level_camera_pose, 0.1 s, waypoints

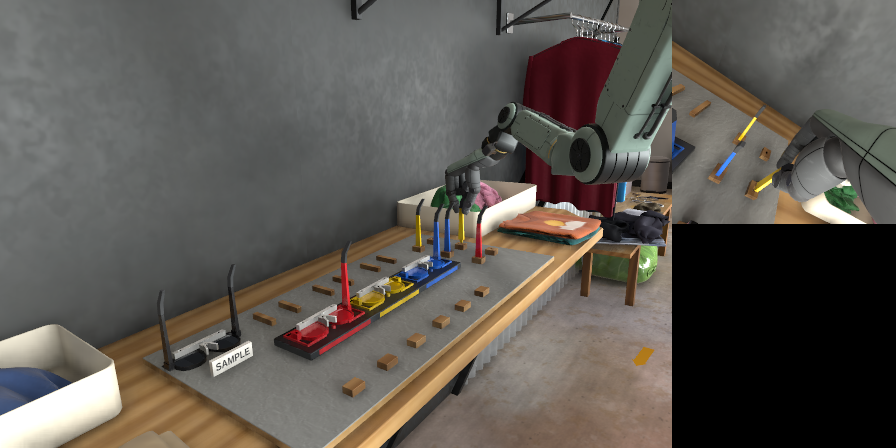R 312 311 1263, -3 100 5, -67 -6 74, 0, tips 19 45 148, 22 68 150, 8 53 81, -13 49 72. Base. Camera 436, -1 26 97, 100 5 0
R578578566497600505433494574000t500500500i500500500m500500500r500500500 B500500500

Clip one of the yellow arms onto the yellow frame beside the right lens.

R578575566496600504433495574000t502518494i503483493m500500497r500501497
